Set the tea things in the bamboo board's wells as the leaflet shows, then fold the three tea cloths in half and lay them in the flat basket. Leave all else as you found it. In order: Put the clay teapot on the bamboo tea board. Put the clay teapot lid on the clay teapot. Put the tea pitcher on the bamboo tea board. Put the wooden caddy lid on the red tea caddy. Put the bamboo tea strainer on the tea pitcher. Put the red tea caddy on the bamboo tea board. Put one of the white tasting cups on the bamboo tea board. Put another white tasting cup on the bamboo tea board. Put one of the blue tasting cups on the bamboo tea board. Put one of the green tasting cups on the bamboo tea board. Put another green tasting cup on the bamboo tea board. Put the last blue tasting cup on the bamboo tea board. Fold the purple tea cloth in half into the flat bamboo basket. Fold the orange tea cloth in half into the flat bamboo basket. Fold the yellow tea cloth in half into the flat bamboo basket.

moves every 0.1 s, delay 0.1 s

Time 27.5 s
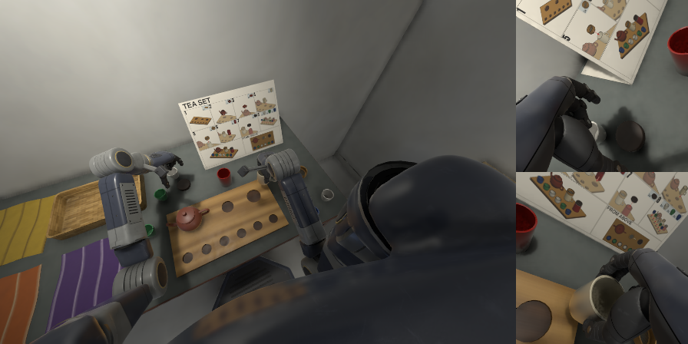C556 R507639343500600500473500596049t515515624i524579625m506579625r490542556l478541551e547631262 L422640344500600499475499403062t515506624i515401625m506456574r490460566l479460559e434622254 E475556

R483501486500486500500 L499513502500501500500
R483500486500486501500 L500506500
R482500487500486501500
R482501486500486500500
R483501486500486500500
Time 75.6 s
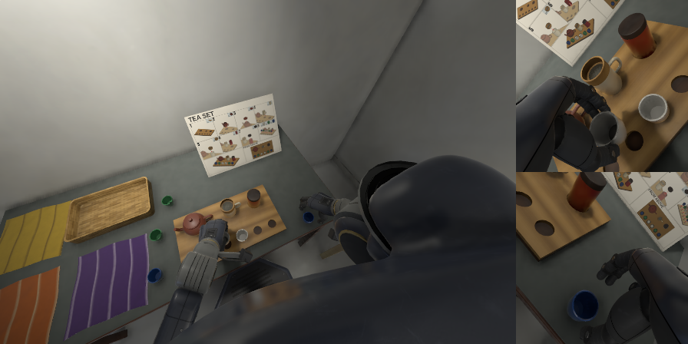C556 R556664313500600500429500571065t515507625i523586626m507586625r490540566l478539559e574607221 L473658288500600500508500400038t515481624i524428626m507429625r490457556l478459551e452622188 E475556

L500525499
L500518499
L500510499
hold
hold
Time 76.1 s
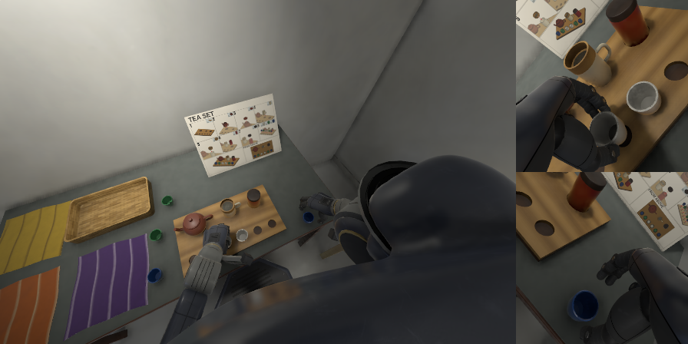C556 R556664313500600500429500571065t515507625i523586626m507586625r490540566l478539559e574607221 L473666287500600501508501400038t515481624i524428626m507429625r490457556l478459551e452621186 E475556

hold
L500501500
hold
R499502501 L500502501
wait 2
Lt502485498i499509498m499507498
hold
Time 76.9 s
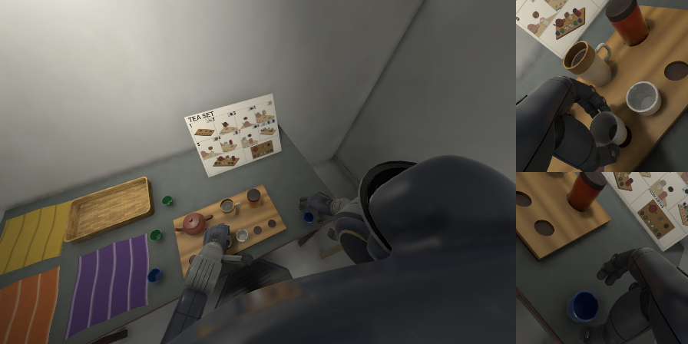C556 R556664313500600500429500571065t515507625i523586626m507586625r490540566l478539559e574607221 L473666288500600500508500400038t515481624i524428626m506429625r490457556l478459551e452621186 E475556

R500502500 L499501500
R500507500 L499504500
R500512500 L499507499
R500514500 L499508499
R500515500 L500507500
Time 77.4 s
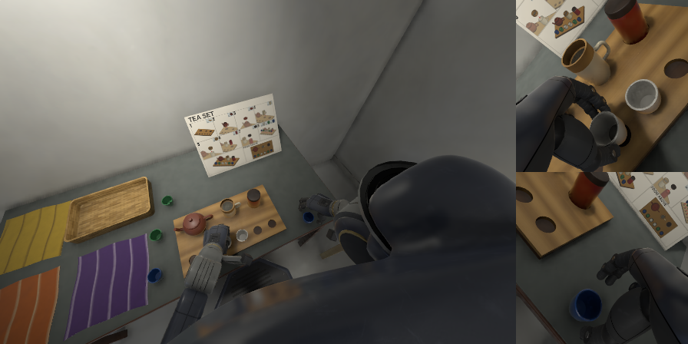C556 R556667313500600500429500571065t515507625i523586626m507586625r490540566l478539559e574607221 L473668287500600501508501400037t515481625i524428625m506429625r490457556l478459551e452621186 E475556

R500514499 L500506500
R500512499 L500505500
R500511500 L499506499
R500509500 L499506499
R500505500 L500505500
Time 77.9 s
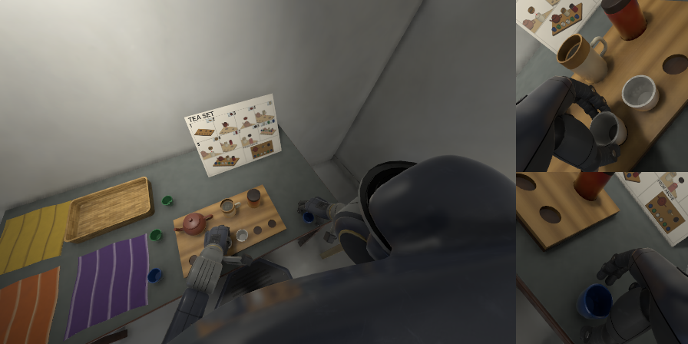C556 R556674313500600500429500571065t515507625i523586626m507586625r490540566l478539559e573608222 L473670287500600500508501400037t515481625i524428625m506429625r490457556l478459551e452621186 E475556

L500504500
hold
hold
Rt500501500m500498500 Lt500486497i499507498m500506498
Rt500505500i500496500m500495500 Lt500494499i499503499m500503499
Lt500501500i500499500m500499500
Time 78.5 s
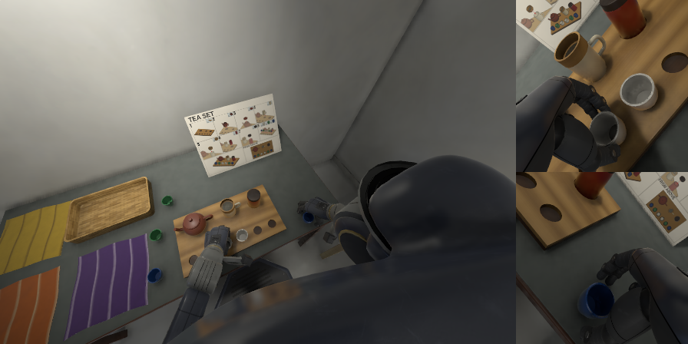C556 R556674313500600500429500571065t515507625i523586626m507586625r490540566l478539559e573609222 L473671287500600501508501400037t516481625i524428625m506429625r490457556l478459551e452621186 E475556

Rt500504500m500495500 Lt500502500i500498500m500498500
Rt500504500i500496500m500495500 Lt500503500i500497500m500497500
Rt499504500i500496500m500495500 Lt500504500i500496500m500496500
Rt499504500i500495500m500495500 Lt500508500i500491500m500490500r500501502l500501502
Rt500504500i500495500m500495500 Lt500509500i500489500m500488500r500501504l500501503
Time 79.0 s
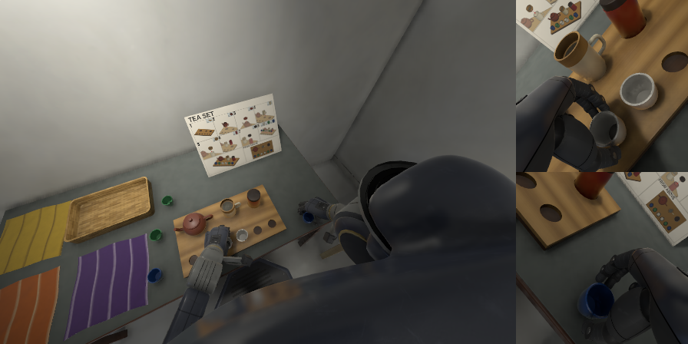C556 R556674313500600500429500571050t515514625i523579626m506577625r490540566l478539559e573609222 L473672287500600500508500400046t515486625i524424625m506425625r490457556l478459551e452621186 E475556

Rt500504500i500494500m500495500 Lt500506500
Rt500504500i500494500m500495500 Lr500502506l501501505
Rt500504500i500494500m500495500
Rt500499500i500494500m500500499 Lr500500503l501501504
Rt500505499i500498499m500498499 Lr500500502l500500502
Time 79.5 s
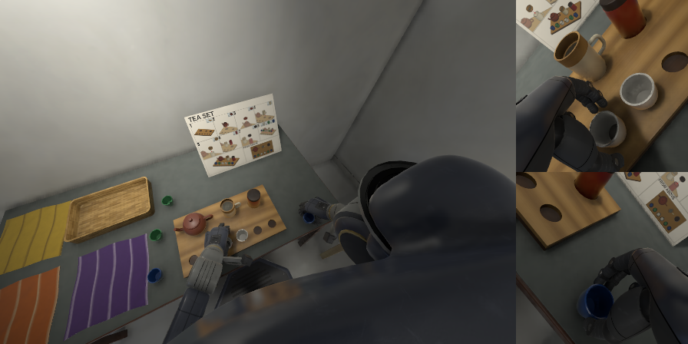C556 R556674313500600500429500571040t515517625i523572626m506571626r490540566l478539559e573609222 L473672287500600500508500400064t515493625i524414625m506414625r490460563l479461557e452621186 E475556

Rt501512498i500496498m500496498r500500497l501501498 Lr500500502l500500502
Rt501515498m500494499l501501497
Rt501511498m500495499r500500497
Rt501511498i499494499m500494498r500500497l501501498
Rr500500497l501500498
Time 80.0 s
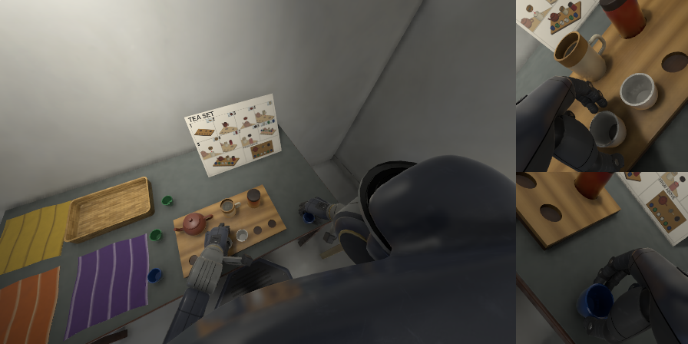C556 R556674313500600500429500571039t515518624i524572625m507571625r490540563l479540556e573609222 L473671287500600500508501400064t515493625i524414625m506414625r490460566l479461560e452621186 E475556

Rr500500497l500500498
Rt501512498r500500497l500500498
Rl500500498 L500497500
Rt501513498r500501497l500501498 L500491500
Ri499494499m499494499l500501498 L500482500
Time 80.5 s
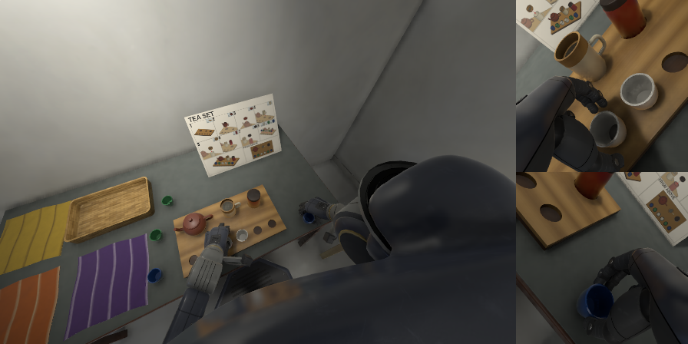C556 R556674313500600500429500571038t515518624i524571625m507571625r490540559l479540553e573609222 L473670287500600501508501400064t515493625i524414625m506414625r490460566l479461560e452621186 E475556

L500475500
Ri499493499r499501499l500501499 L500470500
Rt501514498m500493498 L500468500
R499497500r500501499 L496468502
R499491500r500502499 L491469506
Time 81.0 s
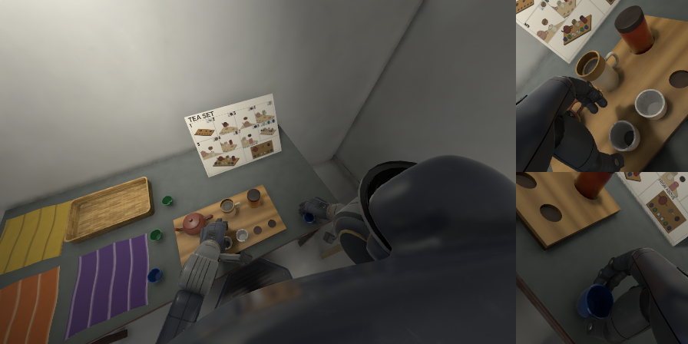C556 R556674313500600500429500571038t515518624i524571625m506571625r490542556l478542551e573609222 L472655288500600501508501400064t515493625i524414625m506414625r490460566l479461560e452623189 E475556

R500484499 L481477512
R499477499t501515498 L470486519
R493476499 L463494523
R485478498499500500500 L459499526
R477485497 L458502526
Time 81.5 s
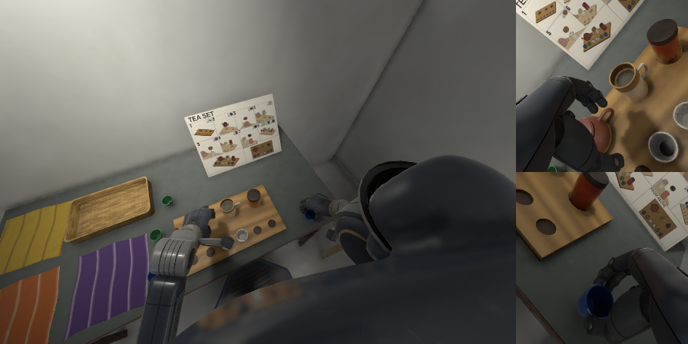C556 R554663313500600500429500571038t515518625i524571625m506571625r490543556l478542551e573607220 L458645297500600500508500400064t515493625i524414625m506414625r490460566l479461560e454628202 E475556

R470494496 L458502526
R467499496 L458502526
R466501496 L458502526
R466501496 L458502526
R466501496 L458501526
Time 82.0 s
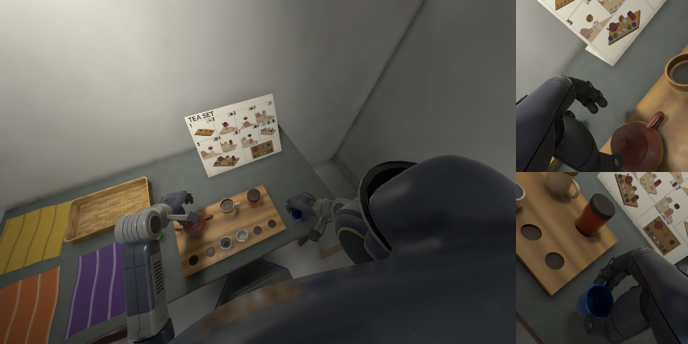C556 R537660311500600500430501571038t515518625i524571625m506571625r490543556l478542551e571607219 L435646311500600500508500400064t515493625i524414625m506414625r490460566l479461560e451631221 E475556

R466501495 L458501526
R467501495 L459502526
R472505496 L460505525
R479511496 L462508524
R487513496 L469515519
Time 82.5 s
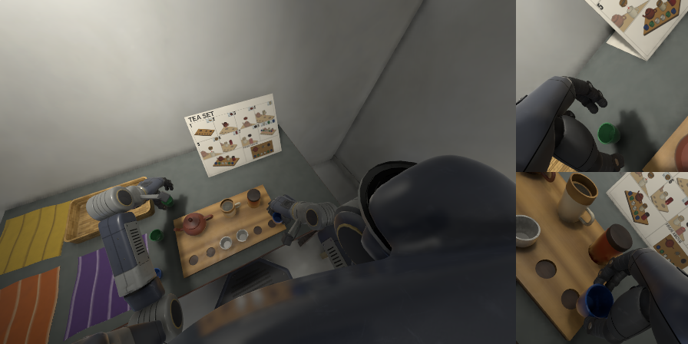C556 R520662309500600500430500571038t515518625i524571625m506571625r490543556l478542551e568610221 L413647325500600500508500400064t515493625i524414625m506414625r490460566l479461560e443629239 E475556

R494512498 L479523514
R498509499 L486528509
R500504499 L491528505
L495524503
L498517501
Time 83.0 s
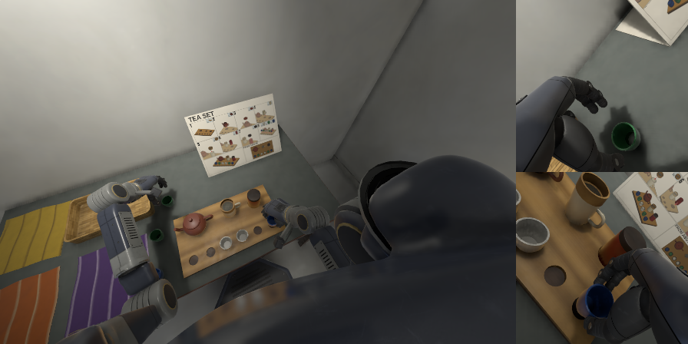C556 R518666308500600500429500571038t515518625i524571625m506571625r490543556l478542551e568610221 L403660332500600500508500400064t515493625i524414625m506414625r490460566l479461560e441628242 E475556

L499509500
hold
hold
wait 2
Rt500515497m500492497
hold
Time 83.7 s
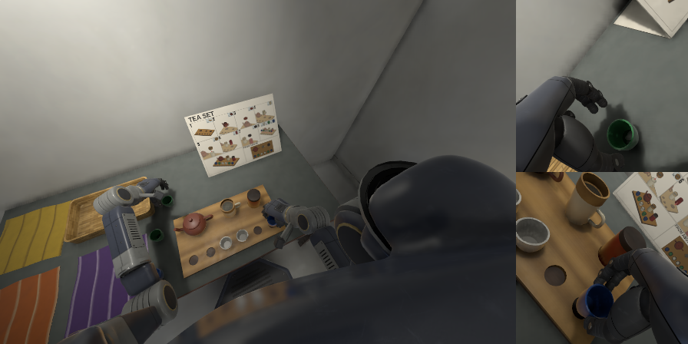C556 R518666308500600500429500571038t515518625i524571625m506571625r490543556l478542551e568610221 L403663332500600500508500400064t515493625i524414625m506414625r490460566l479461560e441628241 E475556

hold
R500504500 L501506499
R500507500 L501512499
R500508499501500500500 L501516500
R500507499 L501516500
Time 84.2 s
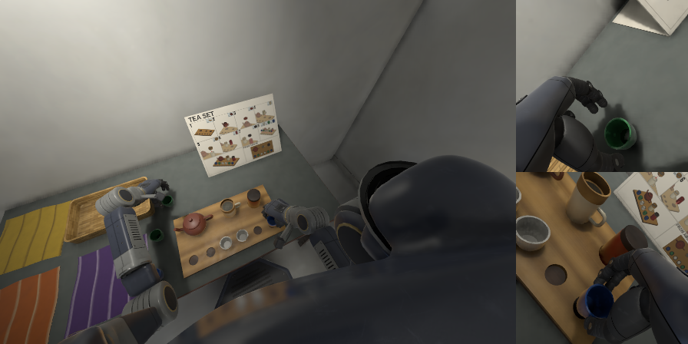C556 R518667308500600500430500571038t515518625i524571625m506570625r490543556l478542551e568610221 L403666332500600500508500400064t515493625i524414625m506414625r490460566l479461560e441628241 E475556

R500506499 L501515499
R500505500 L500514499
R500505500 L500513500
R501505500 L500511500
R501505499
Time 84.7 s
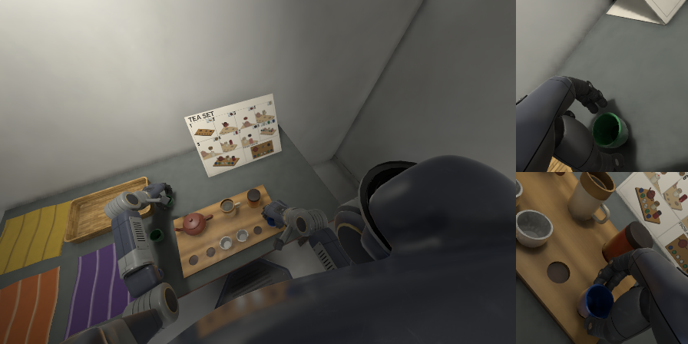C556 R518670308500600500430500571038t515518625i524571625m506570625r490543556l478542551e569610221 L403674332500600500508500400064t515493625i524414625m506414625r490460566l479461560e442629240 E475556

R500504499 L500502499
R500503499
hold
hold
Rt501511498i499495499m500494498 Lt500496500i500505500m500504500
Rt500504500i500498500m500498500 Li500506500m500505500
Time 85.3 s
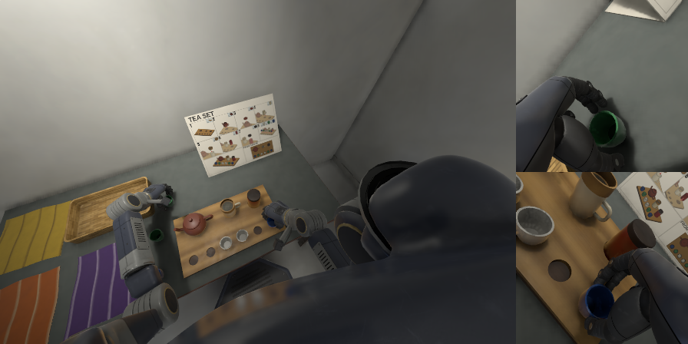C556 R518671308500600500430500571038t514518624i524571625m506571625r490543556l478542551e569610221 L403674332500600500508500400064t515493625i524414625m506414625r490460566l479461560e442629240 E475556

Rt500499500i500501500m500501500 Lt500496500m500505500
Rt500498500i500502500m500502500 Lt499496500i500505500m500505500
Rt500497500i500503500m500503500 Lt499496500i500505500m500505500
Rt500496500i500504500m500504500 Lt500496500i500505500m500505500
R500501500t501490500i500512500m500514500r500498504l501498502 Lt500496500i500505500m500505500
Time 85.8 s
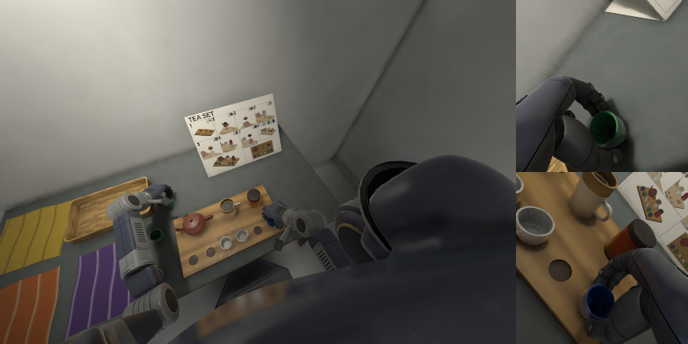C556 R518671308500600500429500571044t514515625i524574626m506574625r490543556l478542551e569610221 L403674332500600500508500400049t515487625i524423625m506422625r490460566l479461560e442629240 E475556

Rt501492500i500511500m500512500r500499503l501497503 Lt500496500i500505500m500505500
Ri500508500r500498507l500499504 Lt500496500i500505500m500505500
Rr500500504l500499503 Lt500495500i500505500m500505500
Rr500499503 Lt500500499i500499500m500505500
Rr500500502l500500502 Lt500496500i499501500m500501500
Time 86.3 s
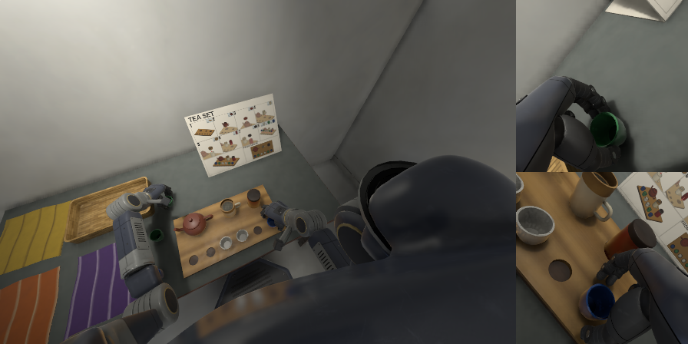C556 R518671308500600500429500571064t515507625i524586626m506586625r490541562l478539556e569610221 L403674332500600500508500400039t515483625i524429625m506429625r490460566l479461560e442629240 E475556

Rr500500502 Lt501490498i499504499m500502498r500500499l500500498
Rt500501500r500500502l501500502 Lt501485498i499507499m500504498r500500497l501500497
Rr500500502l501500502 Lt501489498i500505499
Li499506499m500506499r500500497l501499497
Rr500499501l500500502 Lt500489499r500500497
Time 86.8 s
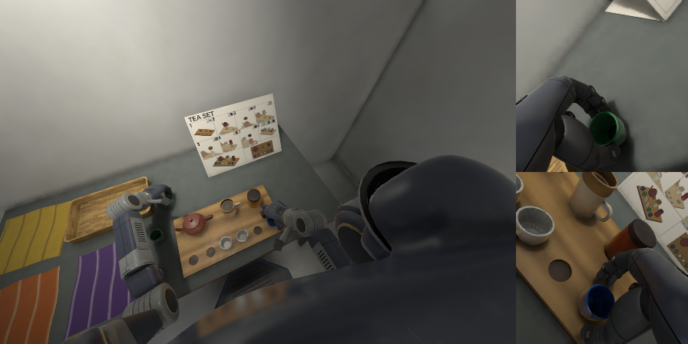C556 R518671308500600500430500571064t515507625i524586626m506586625r490541565l479539558e569610221 L403674332500600500508500400038t515481624i524428625m506428625r490460563l479461557e442629240 E475556

Rl500500501 Li499507499l500500498
Lr500500497l500500498
R500500500 L501500500t501488498l500500498
R500495500 L501495500t501487498r500499497l500499498
R500489499 L501488499499500500500l500499498
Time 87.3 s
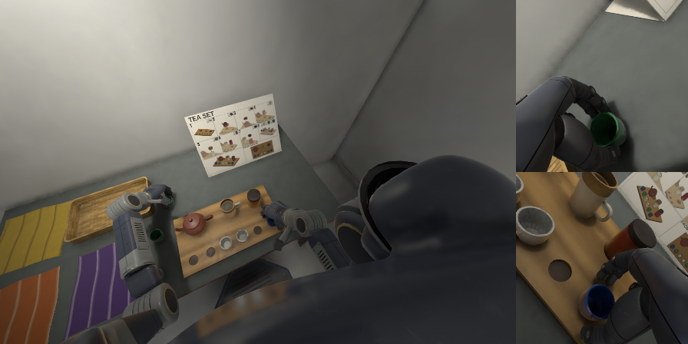C556 R518671308500600500429500571064t515507625i524586626m506586625r490540566l479539560e569610221 L403674332500600500508500400038t515482625i524429626m506429625r490460559l479460553e442629240 E475556

R501481499 L500478499m500506498l500499498
R501474500 L500471499t501486497r499499498
R502470501 L502467499l500499499
R505470504 L504466499
R513473511 L511467497i499507498m500507498r500498499
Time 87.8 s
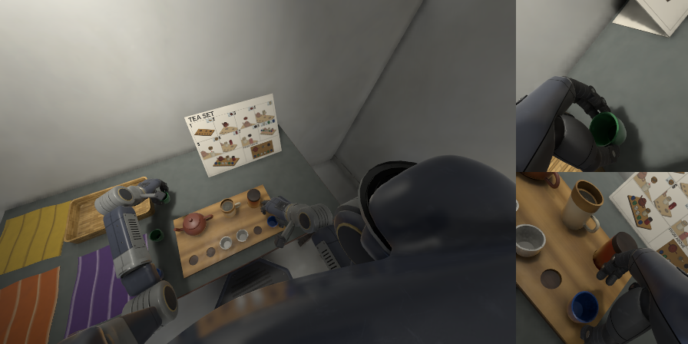C556 R518658308500600500429500571064t515507625i524586626m506586625r490540566l479539560e568610221 L403660332500600500509500400037t515481624i524429626m506429625r490458556l478458551e441628242 E475556

R521477518 L519470494500501500500i499508498
R528482524 L531475490t501485497r500499500
R532485528e479527530 L540479487499501500500
R534486530 L544482486
R535486531 L546485486500501500500
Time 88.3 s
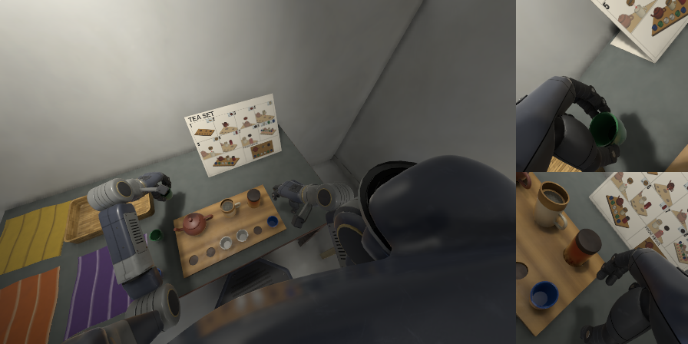C556 R532646321500600501429499571064t515507625i524586626m506586625r490540566l479539560e559622235 L418645327499600500507500400037t515481624i524429625m506429625r490457556l478458551e444629238 E475556

R534487530 L547489486
R532488527 L548493485500502499500
R527489523 L548497485
R522491518 L548500485499501500500
R515494513 L548502485499502500500
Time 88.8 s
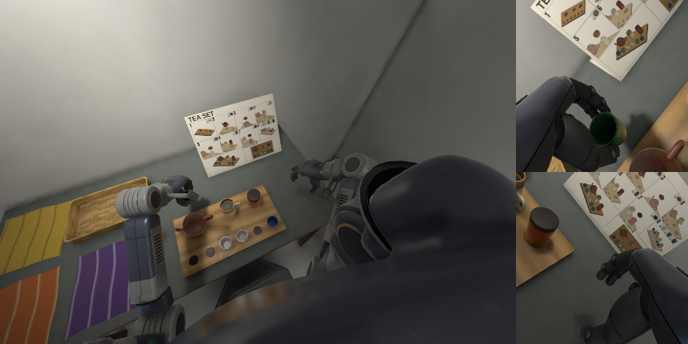C556 R548639335499600501429499571064t515507625i524586626m506586625r490540566l479539560e543631265 L444640319500600500505500400037t515481624i524429625m506429625r490457556l478458551e449631228 E475556

R510497508 L548502484
R505499503 L548502484500501500500
L548502485500501500500
L548502485500502500500
L548502485500502499500
